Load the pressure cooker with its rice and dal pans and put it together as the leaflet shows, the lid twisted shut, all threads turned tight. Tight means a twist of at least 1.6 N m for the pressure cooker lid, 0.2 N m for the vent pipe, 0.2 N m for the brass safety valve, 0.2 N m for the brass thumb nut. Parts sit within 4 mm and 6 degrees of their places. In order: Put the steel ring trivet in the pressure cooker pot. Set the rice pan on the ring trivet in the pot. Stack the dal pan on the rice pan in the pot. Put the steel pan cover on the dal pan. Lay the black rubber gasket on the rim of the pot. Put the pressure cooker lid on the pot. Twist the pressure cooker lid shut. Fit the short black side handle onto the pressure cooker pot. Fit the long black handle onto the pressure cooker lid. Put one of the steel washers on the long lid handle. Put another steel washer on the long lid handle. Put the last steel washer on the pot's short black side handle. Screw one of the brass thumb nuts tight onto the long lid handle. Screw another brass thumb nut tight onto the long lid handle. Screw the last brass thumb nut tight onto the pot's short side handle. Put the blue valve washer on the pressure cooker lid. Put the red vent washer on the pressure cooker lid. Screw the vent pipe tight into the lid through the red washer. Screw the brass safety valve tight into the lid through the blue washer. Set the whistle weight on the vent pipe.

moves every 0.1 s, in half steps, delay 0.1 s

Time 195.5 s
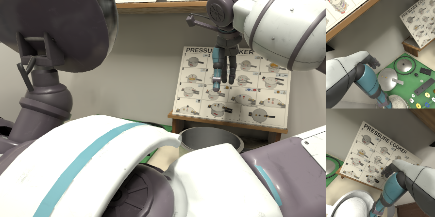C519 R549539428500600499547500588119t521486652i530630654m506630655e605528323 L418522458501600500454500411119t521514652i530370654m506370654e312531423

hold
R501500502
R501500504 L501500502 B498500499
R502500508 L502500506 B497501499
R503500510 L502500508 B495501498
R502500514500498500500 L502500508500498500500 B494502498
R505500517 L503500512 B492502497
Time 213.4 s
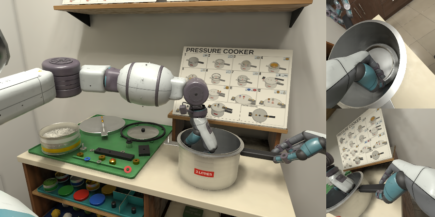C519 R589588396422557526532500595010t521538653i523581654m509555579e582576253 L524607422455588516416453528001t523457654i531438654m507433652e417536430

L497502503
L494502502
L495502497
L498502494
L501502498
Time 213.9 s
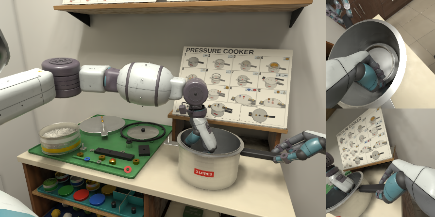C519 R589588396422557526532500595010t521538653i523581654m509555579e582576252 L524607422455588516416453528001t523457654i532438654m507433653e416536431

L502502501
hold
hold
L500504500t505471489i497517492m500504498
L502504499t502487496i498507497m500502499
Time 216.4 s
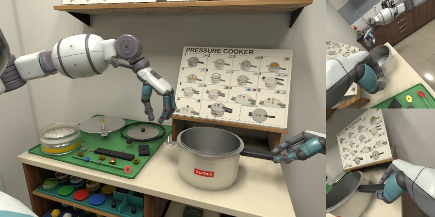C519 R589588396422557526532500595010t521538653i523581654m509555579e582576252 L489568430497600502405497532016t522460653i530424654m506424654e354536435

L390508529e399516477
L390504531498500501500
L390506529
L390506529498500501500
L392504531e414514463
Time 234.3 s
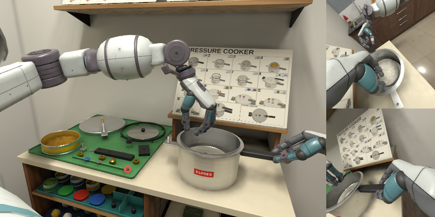C519 R589588396422557526532500595010t522537653i523581654m509555578e582575253 L525575420481598506407480531016t521460653i530424654m506423654e401530434

hold
L501518496503500510500t500499500m500501500
L498536494505500517500t500498500m500501500e531490492
L500546494507500519500t501494498i500503499m500502499
L498542499506500515500t500501500i500499500m500499500
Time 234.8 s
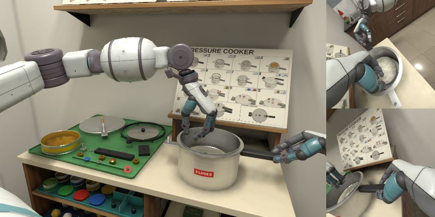C519 R589588396422557526532500595010t522537653i523581654m509555578e582576253 L525580419472596509409471530013t522458653i530424654m506425654e406529433

L496544499506500513500t500497499i500502500m500501500
L496544501506500513500t500493498i500504499m500502499
L498542501503500512500t501488497i500508498m500504499
L498538501503500510500t500504502i500498501m500499501e514506496
L498534501t499509503i500496502e506504498
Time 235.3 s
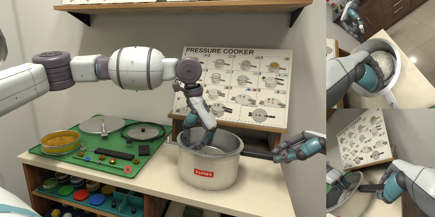C519 R589588396422557526532500595010t522537653i523581654m509555578e582575253 L523591419462592512413460529002t522450651i530429653m506427653e411531432

L498528501503500503500
L496526501501500504500
L498524501501500504500
L498516501
L498508501
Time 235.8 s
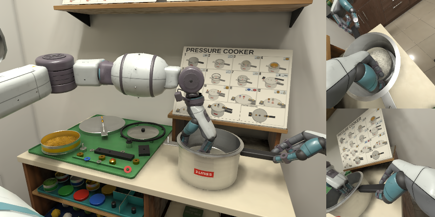C519 R589588396422557526532500595010t522537653i523581654m509555578e582575253 L523597419459590513414457529013t521458653i530426655m506425654e412533431

Lt500502500
Rt503528490 Li500498500
Lt500501500i500501500m500502500
Li500504500m500505500
Lm500505500
Li500504500m500505500
L498502501t500501500i500505500m500505500
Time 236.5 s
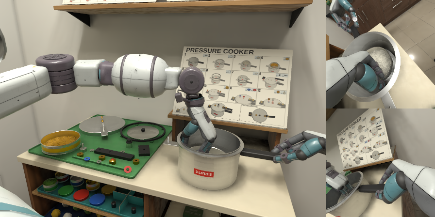C519 R589588396422557526532500595010t522537653i523581654m509555578e582575253 L523597419459590513414457529007t521458653i530430654m506430655e412533431

Lm500505500
Lt500499500i500500499m500501499
Lt501488497i500505497m500504497
Lt503477492i500512494m500507495
Lt504470488i499517493m501511494
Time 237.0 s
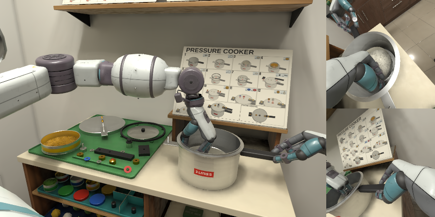C519 R589588396422557526532500595010t522538653i523581654m509555578e582575253 L523597419460590513414457529002t521456652i530436652m506431655e412533432

Lt504472489i499515494m501512495
L500504500m501512494
L499506502
Lm500511495
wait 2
Re502508499 L504492501499500496500
L508480500497500488500
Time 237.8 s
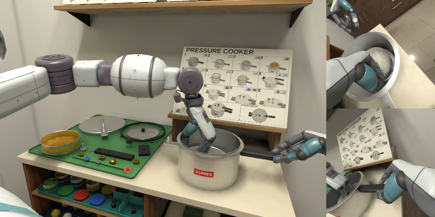C519 R589588396422557526532500595010t522538653i523581654m509555578e582576253 L523597419461591513414458530001t520456653i529437653m505432654e411534432

L508470500494500479500
L508462500490500470500
L504466499486498464500
L502470499486498462500
L500476500488500462500e427534515
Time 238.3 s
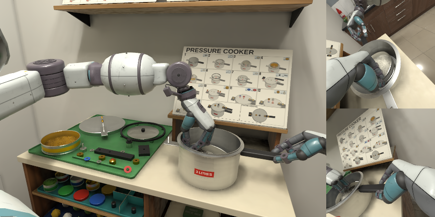C519 R589588396422557526532500595010t522537653i523581654m509555578e582576253 L525590419483598505407483531000t521454652i529437653m505434654e397540436

L500478500488500462500e431538512
L496464501488500464500i500515492e434532509
L492450502488500470500
L491436505493500481500t503480492m501509495
L493428504495500491500t502486495i497513494m501507496
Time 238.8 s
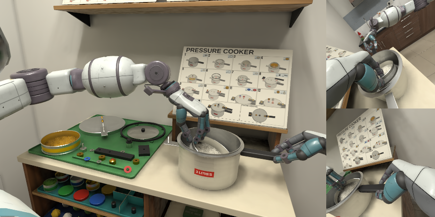C519 R589588396422557526532500595010t522537653i523581654m509555578e582576252 L525581419513599496406514532000t522452651i533435654m505432655e383546438

L495428503t502483493i496515493m501509495e496476499
L495438503499500496500t503480492i497517492m501510495e498472499
L497464503t504477491i499520491
L497484503
Lm501511494
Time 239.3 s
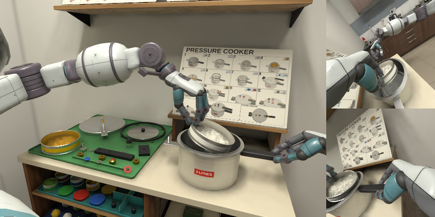C519 R589588396422557526532500595010t522537653i523581654m509555578e582576253 L524567420516599495407517532000t523452651i535435654m506432655e382542438

Li492516491
hold
hold
L505524505498500499500
L509550510
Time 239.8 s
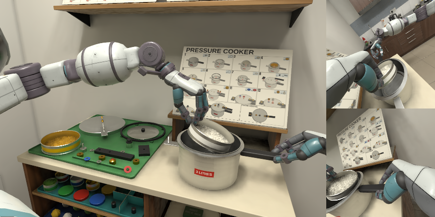C519 R589588396422557526532500595010t522537653i523581654m509555578e582576253 L524567420516599495407517532000t518452651i525434653m506433654e383543438

L511566510
L512560505500500500500e506522500
L512556499503500505500
L511552495506500513500
L509542495508500521500
